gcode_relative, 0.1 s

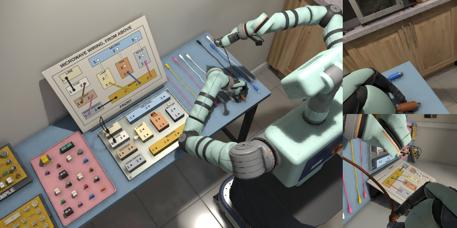R 551 -35 233, 76 5 -64, -6 100 0, 1, tips 12 30 104, 13 48 105, 6 38 53. L 363 -46 17, -42 -5 -91, -10 99 0, 12, tips 12 -22 105, 12 -56 105, 6 -37 62. Base. Camera -122 590 1289, 42 -23 -88, -57 -82 -6

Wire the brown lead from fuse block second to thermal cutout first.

T1 G91 G1 X0.0 Y0.0 Z0.0 A0.0 B0.0 C0.0 S0.2
T1 M100 (thumb) 0.0 -2.5 1.0
T1 M100 (index) -0.5 3.0 1.5
T2 G91 G1 X0.0 Y0.0 Z0.0 A0.0 B0.0 C0.0 S12.6
